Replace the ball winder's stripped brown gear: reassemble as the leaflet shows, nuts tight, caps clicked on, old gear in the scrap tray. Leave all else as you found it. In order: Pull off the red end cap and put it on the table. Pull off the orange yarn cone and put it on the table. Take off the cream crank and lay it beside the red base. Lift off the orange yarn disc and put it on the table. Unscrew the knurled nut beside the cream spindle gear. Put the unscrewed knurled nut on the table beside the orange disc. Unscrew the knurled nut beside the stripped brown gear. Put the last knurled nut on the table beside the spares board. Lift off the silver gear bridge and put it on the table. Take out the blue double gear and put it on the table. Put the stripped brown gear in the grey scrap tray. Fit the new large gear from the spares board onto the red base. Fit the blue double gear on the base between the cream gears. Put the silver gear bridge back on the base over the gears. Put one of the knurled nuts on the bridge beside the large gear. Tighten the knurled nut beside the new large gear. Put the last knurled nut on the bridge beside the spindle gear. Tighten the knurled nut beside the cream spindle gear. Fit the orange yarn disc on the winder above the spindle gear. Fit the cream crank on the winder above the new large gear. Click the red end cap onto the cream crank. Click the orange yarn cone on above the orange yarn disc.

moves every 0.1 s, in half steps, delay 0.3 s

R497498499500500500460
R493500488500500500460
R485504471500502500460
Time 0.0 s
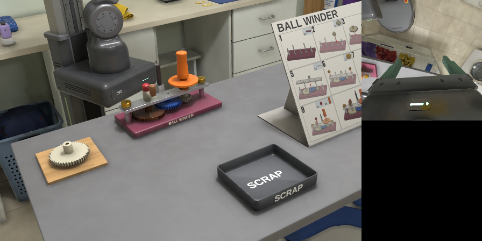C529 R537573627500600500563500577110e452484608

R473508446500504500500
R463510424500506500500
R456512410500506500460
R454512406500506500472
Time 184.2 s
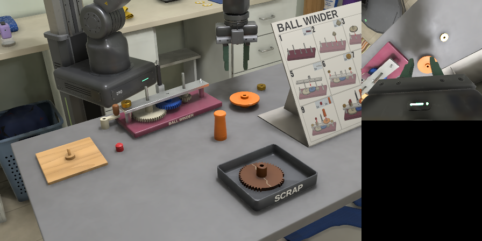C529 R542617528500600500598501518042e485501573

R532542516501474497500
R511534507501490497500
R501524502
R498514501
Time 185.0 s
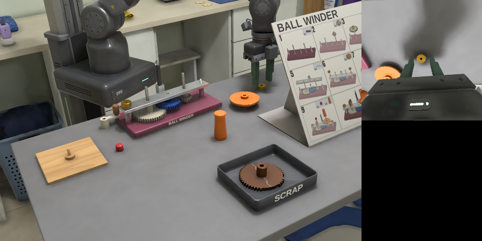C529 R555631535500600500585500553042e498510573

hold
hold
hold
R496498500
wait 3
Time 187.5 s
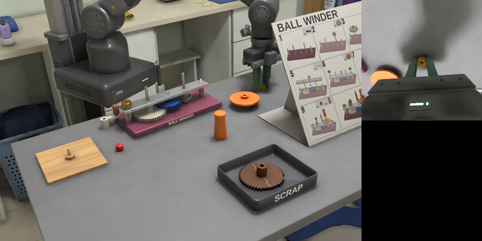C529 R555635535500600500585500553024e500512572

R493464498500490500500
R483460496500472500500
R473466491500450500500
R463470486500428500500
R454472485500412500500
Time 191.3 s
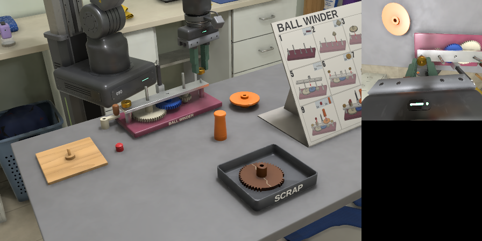C529 R508612519500600500423500437024e465491572

R498520501
R499518503
R499520503
R501522502
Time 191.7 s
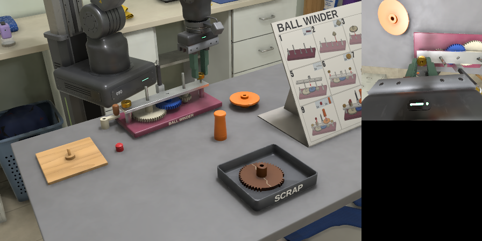C529 R508615519500600500423500437024e466492571

R500522500
hold
hold
R500504500
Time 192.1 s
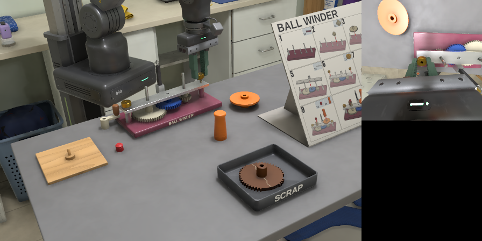C529 R508616520500600499423500437025e467492570

R500490500
R500478500
R498472501
R499480503
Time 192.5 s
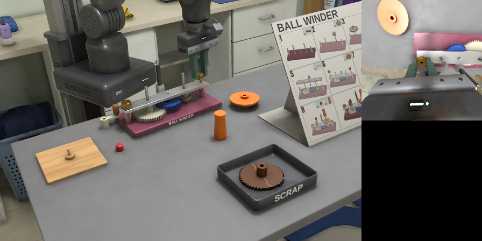C529 R508615519500600500423500437024e466492571

R499488503
R500492500
hold
hold
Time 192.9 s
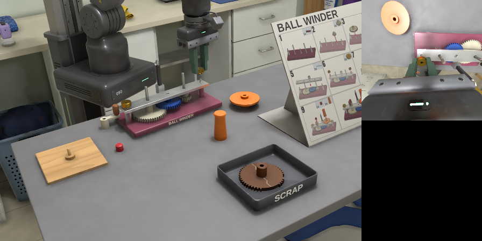C529 R508612520500600500423500437024e464491573

hold
hold
hold
R499500503
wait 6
R499498503506500504500
R499498503512500510500
R498500501516500513500
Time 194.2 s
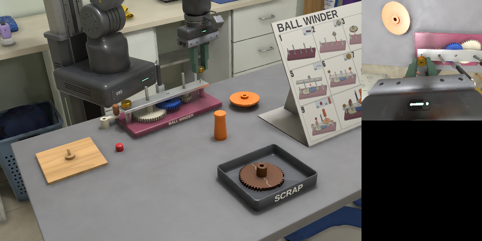C529 R508611520500600500423500437024e464491573

R497500499518500515500
R498498501515500511500
R498498501510500509500
R498498501507500506500
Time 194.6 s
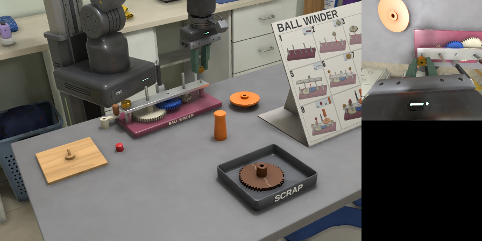C529 R508611520490599513423500437024e469494568

hold
R501498502503500501500
R499498503
hold
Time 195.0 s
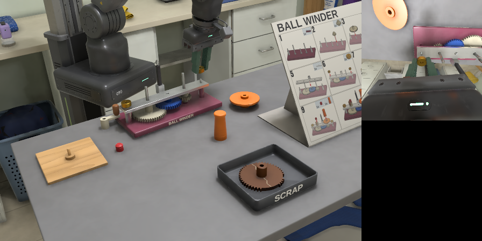C529 R508611519486598517423500437024e471495566

hold
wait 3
R498506501
R498512501
R498518501
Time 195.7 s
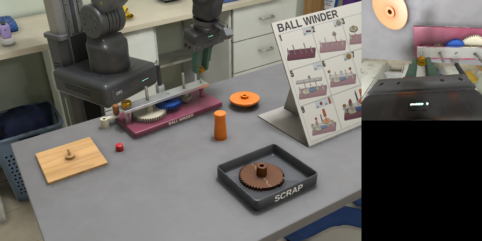C529 R508611520486597518423500437024e471496565

R498520501
R499520503
R499518503
R501516502
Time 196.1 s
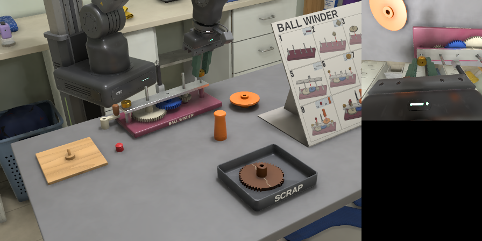C529 R508616519486597518423500437024e473497564

R500518500
R500520500
hold
hold
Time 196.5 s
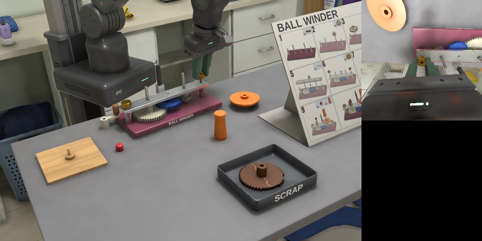C529 R508616520486597518423500437024e474497563

R501512502
R501506502
R501504502
R501500502
hold
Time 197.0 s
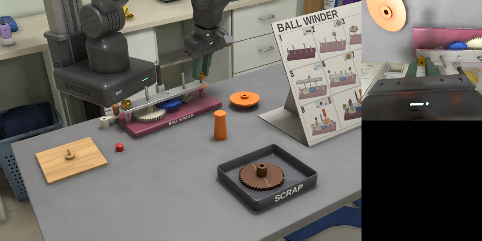C529 R508616519486597518423500437024e474497564

hold
hold
hold
R496500501
